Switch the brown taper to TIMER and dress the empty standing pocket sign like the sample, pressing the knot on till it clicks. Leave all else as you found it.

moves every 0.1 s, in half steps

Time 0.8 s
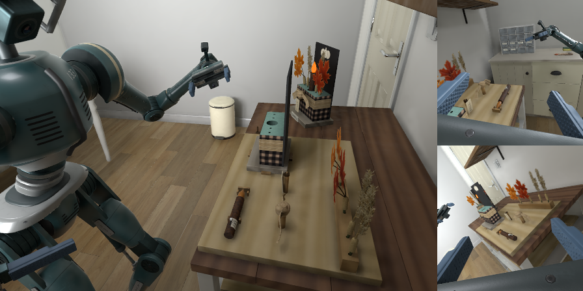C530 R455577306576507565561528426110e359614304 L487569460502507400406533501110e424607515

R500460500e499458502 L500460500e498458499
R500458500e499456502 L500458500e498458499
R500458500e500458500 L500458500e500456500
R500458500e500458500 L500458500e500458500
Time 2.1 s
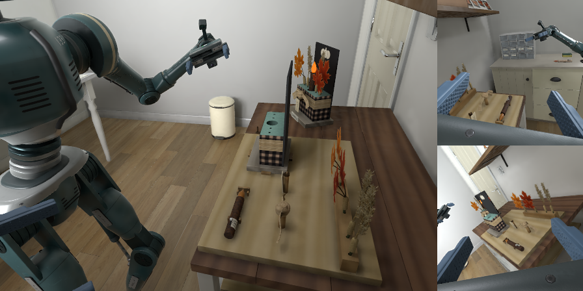C530 R455561306576507565561528426110e359595305 L487553460502507400406533501110e423588515

B500501500
B501505500
B502510500
B503514501
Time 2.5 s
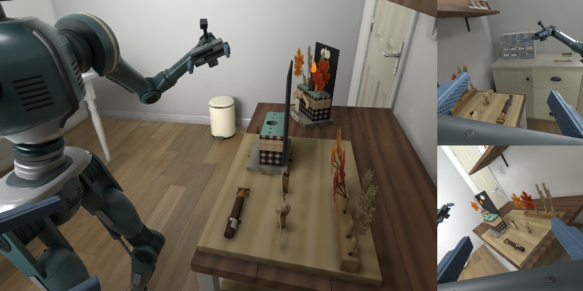C530 R456561308576507565561528426110e360595307 L488553463502507400406533501110e424588516

B504518501
B505522501
B506526501
B506530501
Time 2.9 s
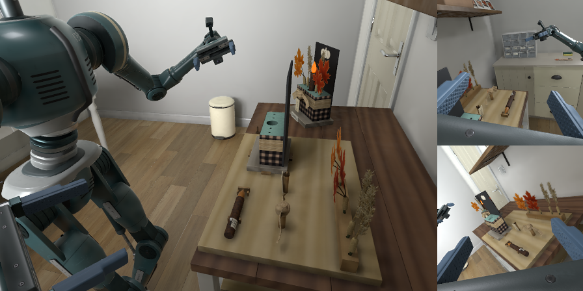C530 R462561317575507565561528426110e365595315 L492553472502507400406533500110e428588524

B507533501
B507535501
B508536502
B508538502
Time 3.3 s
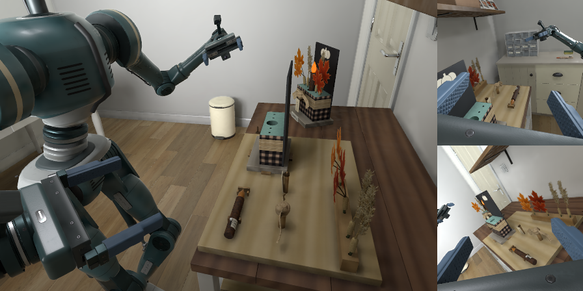C530 R469561331575507566562528426110e372595328 L499553486503507400406533500110e434588538

B508538502
B508539501
B508538501
B508539501
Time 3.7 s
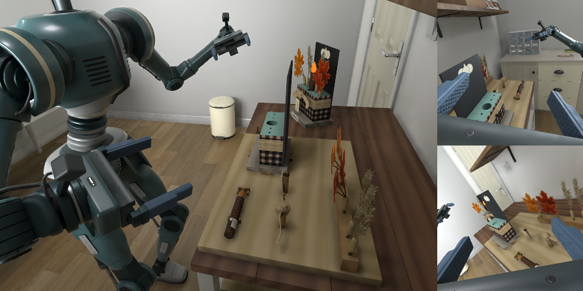C530 R477561346575507566562528427110e380595342 L507553501503507400406533500110e442588553

B508537502
B508535502
B507532501
B506529501
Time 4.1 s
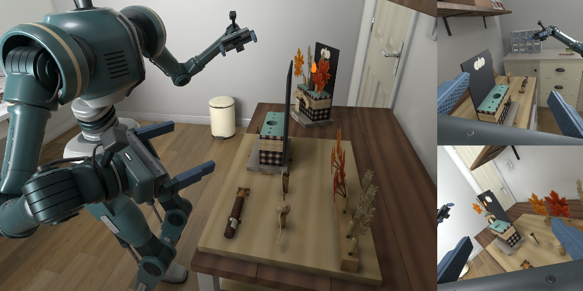C530 R485561360575507566562528427110e388595356 L514553515503507400406533499110e448588566

B505526501
B505523501
B504519501
B503515501
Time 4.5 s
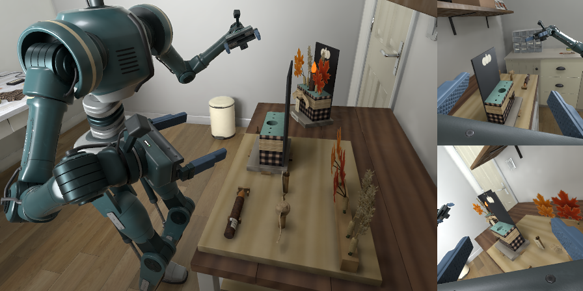C530 R489561368574507567563528427110e393595365 L518553523504507400406533499110e453588576

B502510500
B501505500
hold
hold
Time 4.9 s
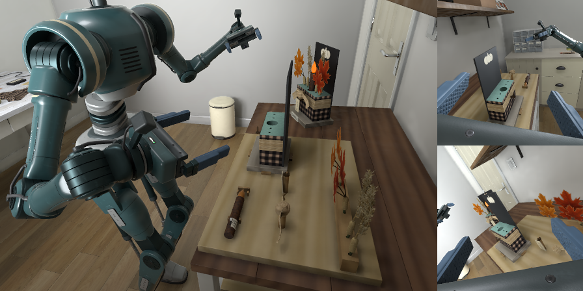C530 R490561370574507567563528427110e394595367 L519553525504507400406533499110e454588578

hold
hold
R503508499498502506460 L501506498
R506518499495504514460 L499510494499498502500
R509532497493508522460 L498516492498496503500
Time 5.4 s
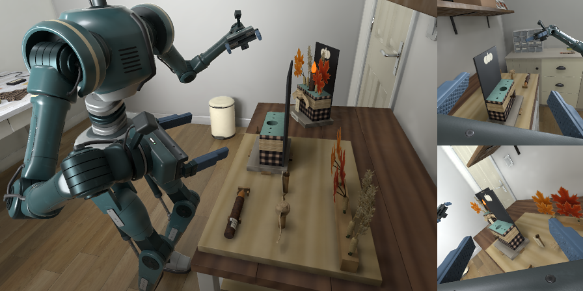C530 R491563370575512565560530426099e393594366 L519554525504507400406533498110e453589578

R512542496488510528460 L498522489498494506500
R512548496487512533464 L500528486498494506500
R512548496486512534500 L500534483497494508500
R511548495486514534500 L499538480496492509500
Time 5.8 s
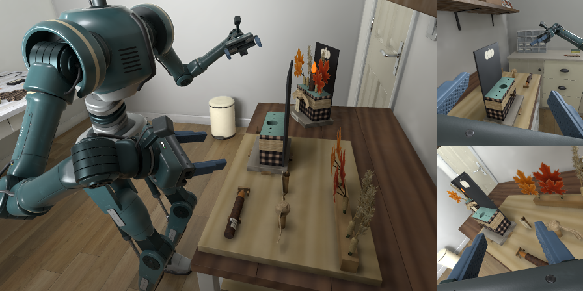C530 R493572369575534557547535419063e390589361 L518559522508506401404529494110e449592575

R509548497486514534500 L499544477496490509500
R507546497486514534500 L500546478496490509500
R507546497486514534500 L499546477496490509500
R507546497486514534500e512466472 L499546477496490509500
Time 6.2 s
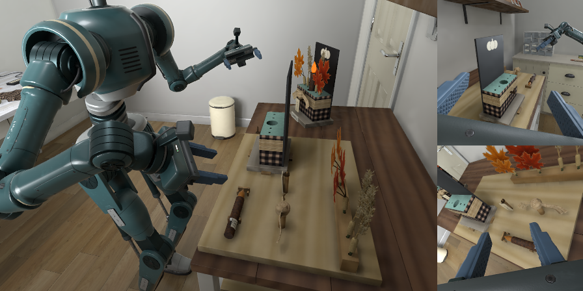C530 R495582369569557545529536411054e389581354 L518569517515503401403521486110e442597571

R506544499487514533500e518468474 L499546477496490509500
R503542499487514533500e523468474 L500544478496490509500
R501542498488516535500e530470474 L500546478496490509500
R501540498488516535500 L499546477496490509500
